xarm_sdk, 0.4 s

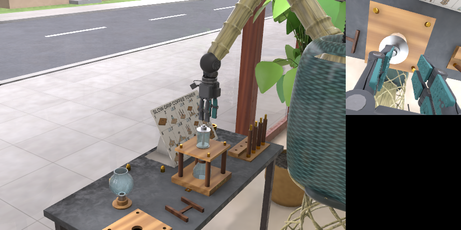R 575 -109 314, 0 0 -100, -12 -99 0, 43. Base. Camera -118 1305 919, 49 -79 -36, -85 -53 1
arm.set_servo_cartesian([574.9, -109.4, 313.6, -180.0, -0.1, -6.9])
arm.set_gripper_position(329)
base.move(0.0, 0.0, 0.0)

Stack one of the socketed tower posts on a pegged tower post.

arm.set_servo_cartesian([556.1, -170.1, 306.6, -180.0, 0.1, -19.2])
